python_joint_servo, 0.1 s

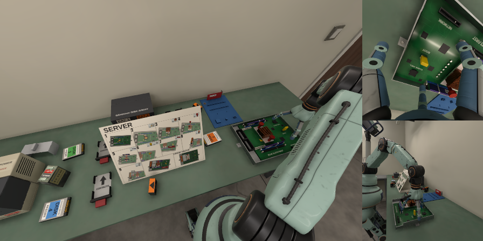R joints 59 51 72 6 57 -152, 307 -525 65, -2 4 -100, 1 100 4, 142, tips 0 -82 147, 71 41 147, -71 41 146. Torso joints 300. Base. Camera 43 190 695, 59 -17 -79, -27 -96 0
arm.servo_j([1.023, 0.888, 1.251, 0.107, 0.994, -2.645])
arm.gripper.move(0.142)
arm.move_thumb(0.000, -0.082, 0.147)
arm.move_index(0.071, 0.041, 0.147)
arm.move_middle(-0.071, 0.041, 0.146)
torso.move(0.300)
base.move(0.000, 0.000, 0.000)

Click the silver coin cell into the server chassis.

arm.servo_j([1.006, 0.877, 1.260, 0.107, 0.994, -2.627])
arm.gripper.move(0.136)
arm.move_thumb(0.000, -0.072, 0.147)
arm.move_index(0.063, 0.036, 0.147)
arm.move_middle(-0.062, 0.036, 0.146)
